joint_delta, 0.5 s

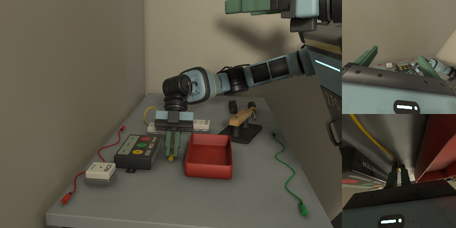R joints 92 21 -70 82 -93 65 145, 562 19 16, 3 61 -79, -100 6 0, 11. L joints 58 68 19 141 -102 64 30, 419 289 408, 88 -46 -9, -47 -88 -2, 110. Torso joints 420. Base. Camera 505 908 400, 7 -96 -29, -100 -7 1

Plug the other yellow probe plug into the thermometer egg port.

R540491510503515538515489 L500500502500501501500500 B500500500
